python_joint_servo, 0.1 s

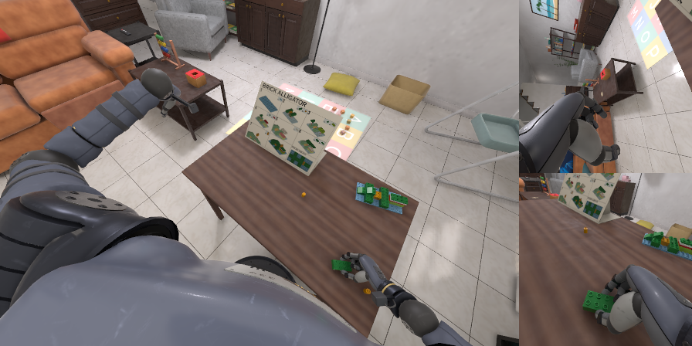R joints -28 63 -31 112 20 -8 55, 277 -238 23, -7 47 -88, 99 16 1, 13, tips 13 26 124, 17 66 125, 6 44 70, -10 40 62, -21 40 56. L joints 21 67 -16 104 25 -81 17, 513 561 301, -11 57 -82, -98 -19 0, 34, tips 15 -13 124, 15 -80 125, 6 -44 74, -10 -40 66, -21 -39 59. Torso joints 773. Base. Camera 115 26 730, 50 20 -84, 37 -93 0
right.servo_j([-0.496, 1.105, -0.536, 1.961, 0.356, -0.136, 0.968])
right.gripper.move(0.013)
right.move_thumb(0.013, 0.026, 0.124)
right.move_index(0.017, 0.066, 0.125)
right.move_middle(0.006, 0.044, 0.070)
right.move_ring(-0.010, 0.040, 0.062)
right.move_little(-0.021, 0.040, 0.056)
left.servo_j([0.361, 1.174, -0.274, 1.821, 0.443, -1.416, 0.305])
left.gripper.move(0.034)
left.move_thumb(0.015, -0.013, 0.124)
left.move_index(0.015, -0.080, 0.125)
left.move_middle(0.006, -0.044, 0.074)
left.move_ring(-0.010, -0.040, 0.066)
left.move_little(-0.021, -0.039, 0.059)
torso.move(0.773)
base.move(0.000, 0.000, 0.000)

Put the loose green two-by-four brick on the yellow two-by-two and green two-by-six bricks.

right.servo_j([-0.485, 1.137, -0.521, 2.008, 0.377, -0.172, 0.985])
right.gripper.move(0.000)
right.move_thumb(0.019, 0.057, 0.113)
right.move_index(0.020, 0.037, 0.113)
right.move_middle(0.006, 0.044, 0.067)
right.move_ring(-0.010, 0.040, 0.060)
right.move_little(-0.021, 0.040, 0.055)
left.servo_j([0.362, 1.173, -0.274, 1.820, 0.443, -1.416, 0.304])
left.move_middle(0.007, -0.044, 0.074)
left.move_little(-0.022, -0.039, 0.060)
